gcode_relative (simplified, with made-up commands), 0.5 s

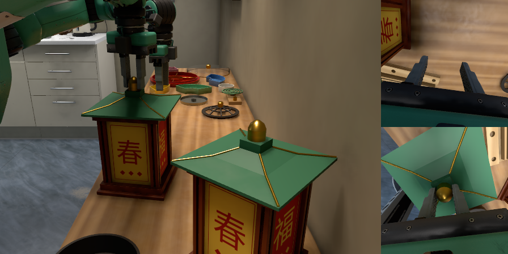R 453 133 272, 0 0 -100, 91 -42 0, 28. L 508 339 219, 0 0 -100, 18 98 0, 60. Base. Camera 582 -688 472, 1 93 -36, 100 -1 0

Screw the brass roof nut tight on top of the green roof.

T1 G91 G1 X-1.3 Y0.3 Z-0.1 A-0.1 B0.0 C-38.0 S23.3
